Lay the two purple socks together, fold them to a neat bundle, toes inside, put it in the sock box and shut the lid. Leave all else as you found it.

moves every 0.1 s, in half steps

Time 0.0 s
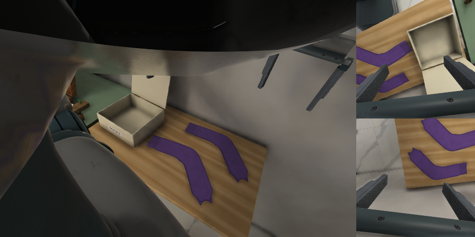C541 R581569356500600500430500571128e605516275 L469574392500600500430500571128e387517373

R501498496 L501498496
B497503503
B489511510
B477521518
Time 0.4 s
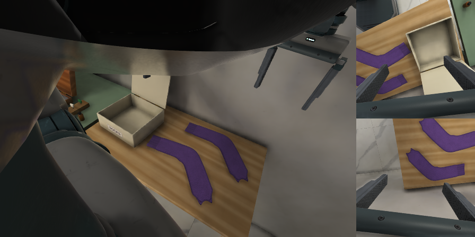C541 R576569358499600500428499570128e602516277 L464574392499600500428499570128e383517372

B467529526
B460536532
B457539536
B457538535
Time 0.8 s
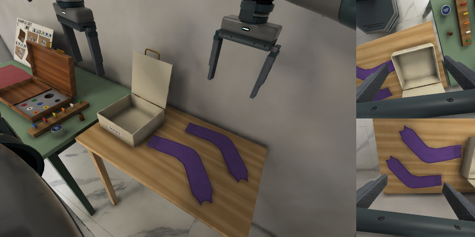C541 R538568365500600500422500562128e577515286 L423574388500600500422500562128e349517361

B461534532
B468529527
B478521520
B489510510
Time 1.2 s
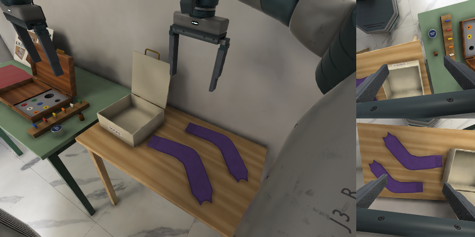C541 R513568368501600500417501556128e554516293 L396574382500600500417500556128e322516350

hold
hold
hold
hold
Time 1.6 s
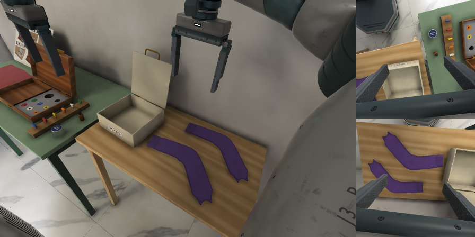C541 R516569368499600500418500557128e554516294 L399574383499600500417500556128e321516349

hold
hold
hold
hold
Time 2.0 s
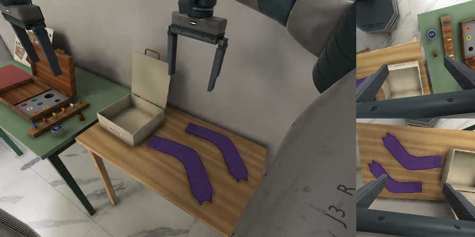C541 R514569368500600500417500556128e553516294 L397574383500600500417500556128e320517349

hold
hold
hold
hold
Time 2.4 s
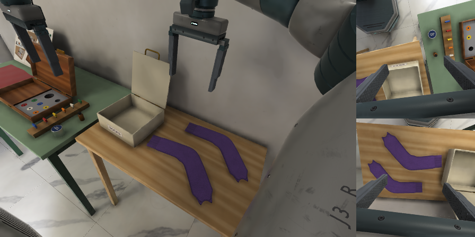C541 R514569368500600500417500556128e553516294 L397574383500600500417500556128e320517349

hold
hold
L498498498500498500500
L496500499500498498500
L492504499499496496500
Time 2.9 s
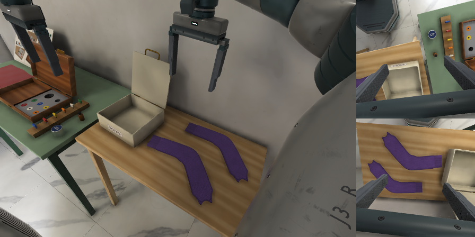C541 R514569368500600500417500556128e553516294 L397574383500600500417500556128e320517349

L490506501499494496500e488514496
L488508502499492494500e487516494
L486508502499490494500e485518494
L486510502497490492500e481528495
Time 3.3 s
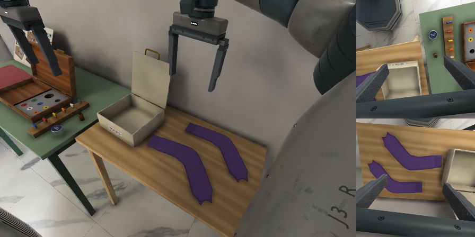C541 R514569368500600500417500556128e553516294 L395575384504600499415504552128e317521348

L483514504497488492500e478532497
L483518504496488489500e476540497
L485522504496488489500e476542497
L487526504494488489500e476548498
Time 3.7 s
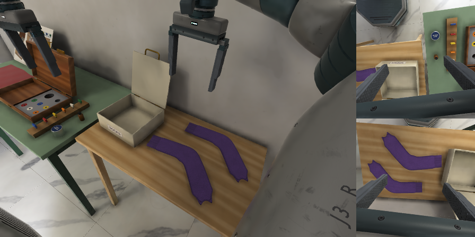C541 R514569368500600500417500556128e553516294 L392579385510599496412511546128e312528347

L489528504494486489500e478550501
L491530505494486487500e479558503
L497532506492486487500e481560505
L501536504492488485500e485566508
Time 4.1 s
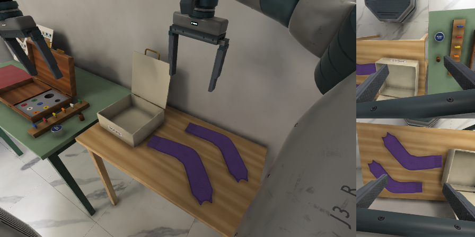C541 R514569368500600500417500556128e553516294 L391584386519598493409520538128e308538347

L507538505490490486500e488568512
L513542506490490486500e492570515
L519542505490492486500e497574520
L528544504488492486500e502576525
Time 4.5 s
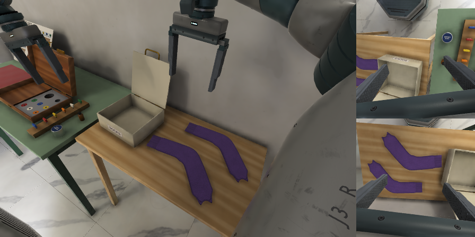C541 R514569368500600500417500556128e553516294 L392592388528595489410530530128e306550349

L536542505488494486500e513576534
L544542506488496488500e520578539
L552542506490498488500e528578543
Re498502502 L560540505489500490500e533574547
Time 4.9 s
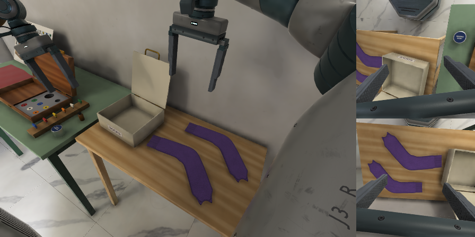C541 R514569368500600500417500556128e553516294 L400599389536592482411539525128e309563355

L566536504489500490500e541566551
L576532503489502492500e550562558
L585530502491506495500e559556563
L585524500492506497500e564540562
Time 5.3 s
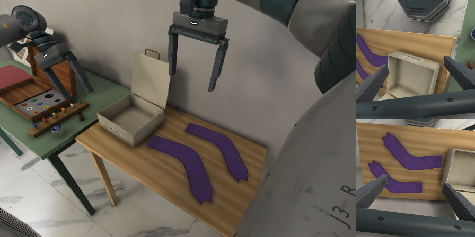C541 R514569368500600500417500556128e553515294 L412606390540589476414545523128e317573364

L585520498494508499500e566528560
L586514494496508499500e570522559
L586510492498510502500e576512560
R501498496 L586506492499510504500e576498558
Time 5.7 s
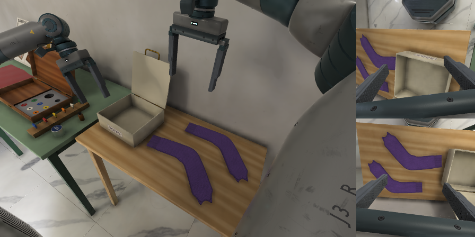C541 R514569368500600500417500556128e553515294 L427609390538588471415546526128e329577374

L584504494501510506500e579488556
L580500494505510509500e579484552
L576496491507510509500e580476548
L572494492508508511500e578470544
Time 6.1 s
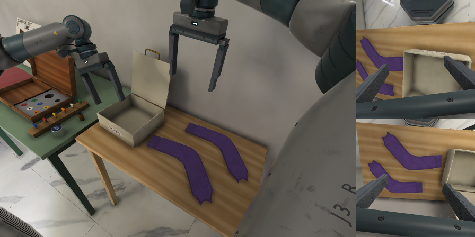C541 R514569368500600500417500556128e553515294 L441610389532590470415541532128e342574383

Re497500506 L568492494508508511500e579460540
L561490495510506514500e575456537
L555488496512506514500e573448529
L549486499514506514500e569444524
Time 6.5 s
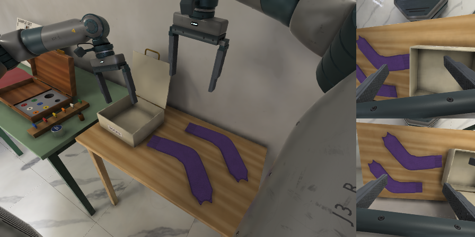C541 R514569368500600500417500556128e553515293 L452609389523594474413532538128e356567389

L544484502514504514500e564442519
L538484504514504514500e562442515
L534484505514502514500e559446513
L529484506516502513500e553444508
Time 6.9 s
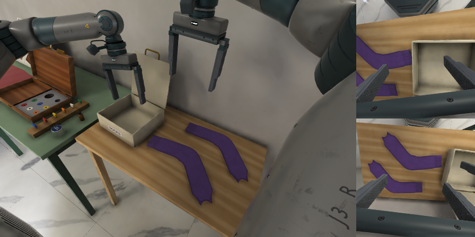C541 R514569368500600500417500556128e553515293 L459607390514597481412521542128e366556392

L525484510516500513500e548448505
L521484511516500513500e544452502
L515482510514500512500e540454500
L513484510513498510500e535454497
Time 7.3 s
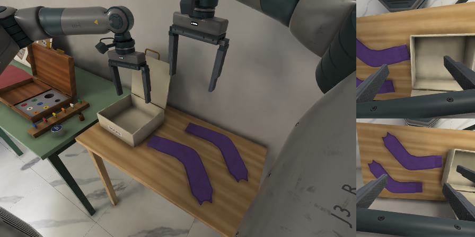C541 R514569368500600500417500556128e553515294 L463604392507599490411511544128e374547393

L511484510513498508500e531458496
L509484507511498508500e529464496
L507486507509500507500e525472498
L505488505507500505500e521478497
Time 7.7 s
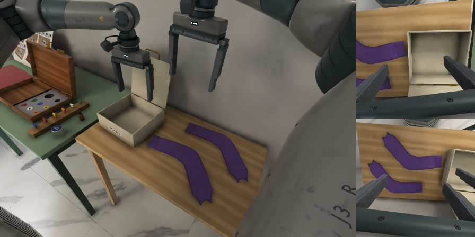C541 R514569368500600500417500556128e553515294 L464602394502600497410503544128e378540392

L503492505508500503500e514484498
L502492502506498503500e512488498
hold
hold
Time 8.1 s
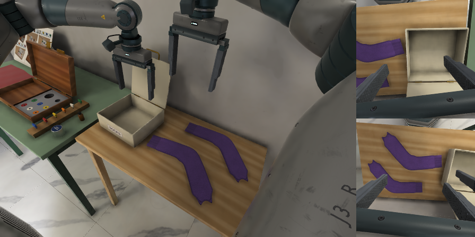C541 R514569368500600500417500556128e553515294 L465601395500600500410500543128e380538391

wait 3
L501496494
hold
L501496494
hold
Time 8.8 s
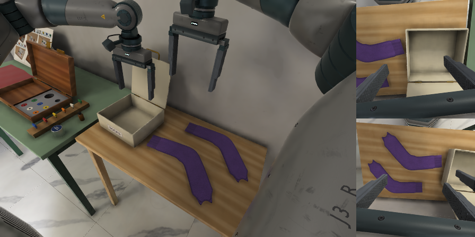C541 R514569368500600500417500556128e553515294 L465601394500600500410500543128e380537391

hold
R524528487500510500489 L530514500500502500489
R552560477500518500475 L560534505500502500475
R580592467500528500500 L590552507
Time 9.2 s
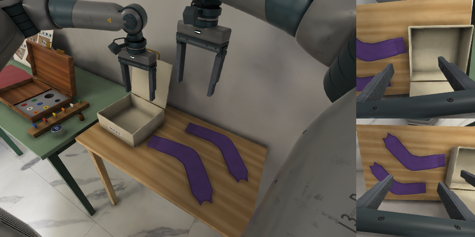C541 R519575366500600500421500562103e556517292 L470604395500600500410500544103e384538392

R592608463500532502487 L606562509500500500486
R595612461500534500500 L612564510
R593614461500534500486 L610566510502500498487e613532502
R593614461500534500500 L607566514
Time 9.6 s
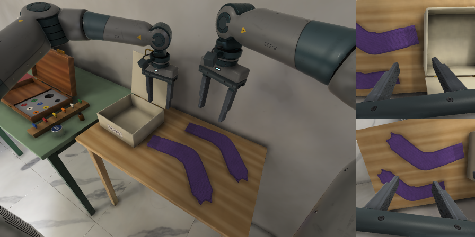C541 R535595360500600500436500576076e570527284 L490616397499600499410500544076e403544393

R595614459500534500489e564560453 L603566515502500498488
R595614459500534500500e558560452 L598566518
R595614461500534500489e551560453 L596566522502500498490
R595614461502536500500 L589566527
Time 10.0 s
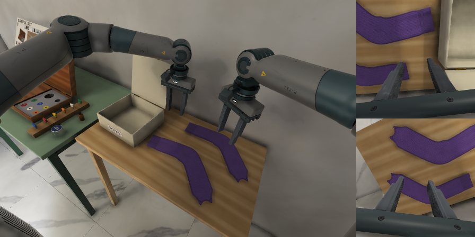C541 R552615354499600500453500588054e581537275 L507628401499600499410500544054e421550392

R595616461500536498490 L584566531502500498489
R593616461500534498500 L580566534
R592612463500534500492 L576566535502500498493
R586604464500532500500 L566562534
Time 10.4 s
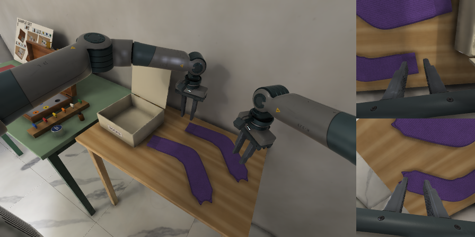C541 R569636347499600500473500596036e588549267 L521640406499600499410500544036e437559387

R573590470500528500500e520550473 L556552529
R548558479500518498500 L536532517
L517514509
hold
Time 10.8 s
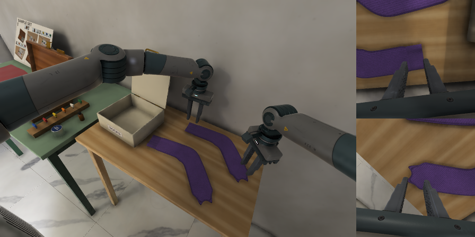C541 R577646344499600500483500598036e591555263 L528645409499600500410500544036e447565382

L496498501
R498498500
hold
hold
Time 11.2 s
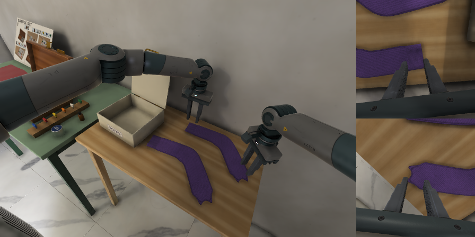C541 R577646344500600500483500598036e591555263 L528645410500600500410500544036e447566382

hold
R496496497 L496498501
hold
L496498501
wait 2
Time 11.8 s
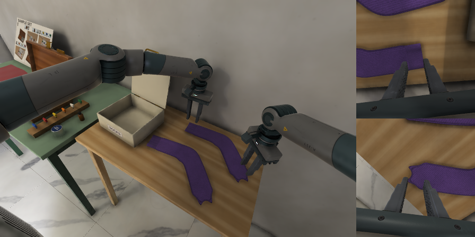C541 R577646344500600500483500598036e591555263 L528645410500600500410500544036e447566382

R496524499502500500500 L496524497498500498500
R496550501504500501500 L494550497499500496500
R494568501504500501500 L494568497
R496566501504500501500 L496566497499500496500
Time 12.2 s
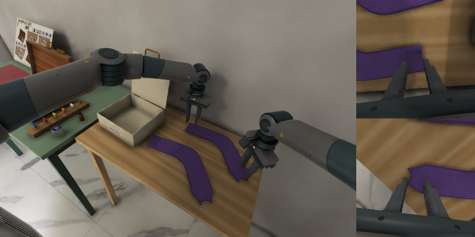C541 R577653344499600501483499598036e591559263 L527652410501600500410501544036e446570383

R496552499 L496552497
R496536499 L496538497
R497520504 L501520496
R497508510500500500491 L505508495500500500491
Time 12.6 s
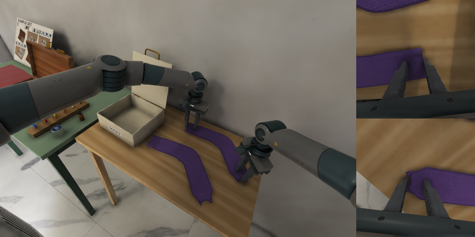C541 R576660344499600502483497598036e592563263 L527660410502600499410503544036e447574382

R496504512 L509504491
R496504514500500500490 L511504492500500500490
R494504513500498500490 L513504492500500500490
R494504513500498500497 L511504494500500500496
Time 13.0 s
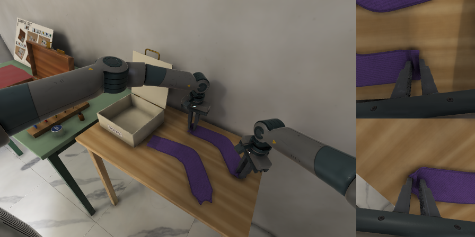C541 R576660346499600503482497598017e591564265 L529660409502600499410502544018e449575381

R495504509500500500500 L507504493
hold
hold
R498504500500500500493 L498504498500500500493
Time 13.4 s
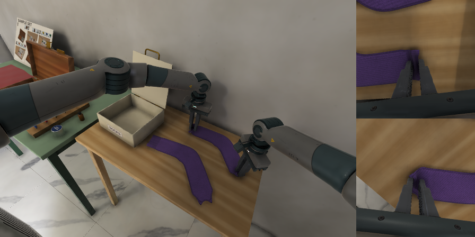C541 R576660348499600503482497598014e590564267 L530660408502600499410502544015e450575380

R498504500500500500493 L498504498500500500493
L498504498500498500495
hold
hold
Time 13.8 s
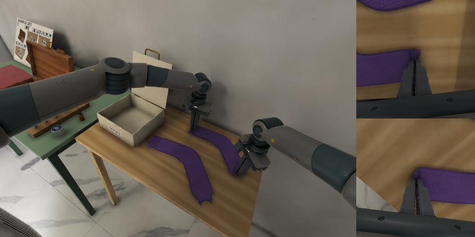C541 R576660348499600503482497598005e590564267 L531660408502600500410502543004e451575380

hold
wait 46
R493466495 L489466494
R485428492e501460492 L481428491
R473390488e499434490 L468390485
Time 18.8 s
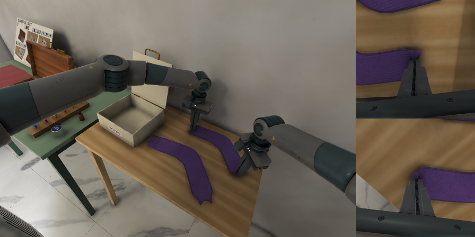C541 R575656347499600503483497598004e590561265 L530656408502600500410502543004e448572382

R460378480500498500500 L455376477
R440394471498496500500 L432392466498498500500e424428533
R422418464496494499500 L411418457498496502500e408436535
R407452458496494499500 L392452448498494502500
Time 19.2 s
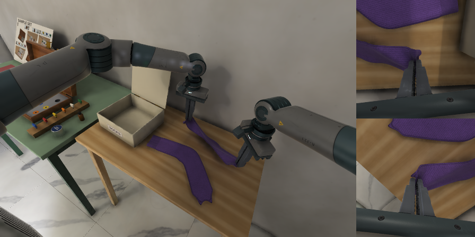C541 R566637343500600503481497598004e590549262 L520637403502600500409502542004e434558388

R398474455496492499500 L381476442499492504500
R398490453496492499500 L381492442499492504500
R407496458496492499500 L393498446499492504500
R438498471 L427498463
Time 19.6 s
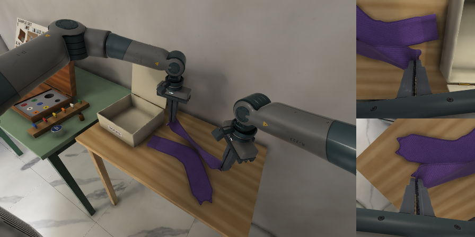C541 R549634336501600501476499597004e589546263 L500634394501600501407501538004e415553393

hold
hold
hold
hold
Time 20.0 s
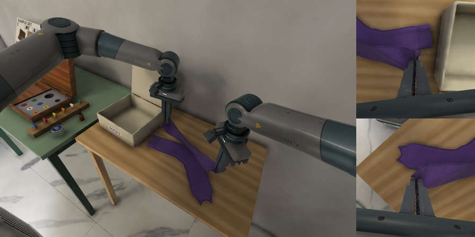C541 R545634334500600500475500597004e589545264 L496634391500600500407500537004e411553394

R498498498
hold
hold
R498498498
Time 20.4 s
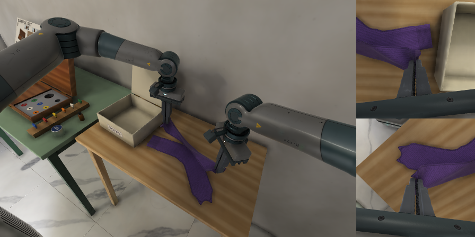C541 R545634334500600500475500597004e589545264 L496634391500600500407500537004e411553394

hold
hold
R489522490 L489524490
R480548483e501526510 L481548481
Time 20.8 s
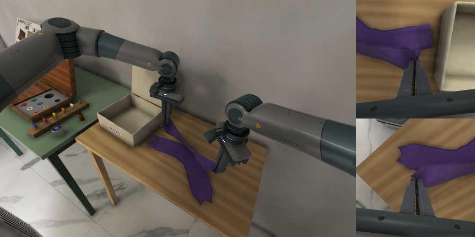C541 R545635334500600500475500597004e589546264 L495635391500600500407500537004e411553394

R468566471e500530512 L470566473
R462566468 L462566468
R461560466 L461560466
R463556466 L463556466e483526504
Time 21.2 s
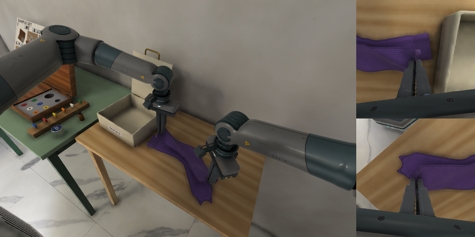C541 R539646329500600500475500597004e589551266 L490646386500600501407500537004e407559395

R470552471 L470550473
R477546478 L475548480
R488530482 L481530489
R494514483500500500517 L484514496500500500515
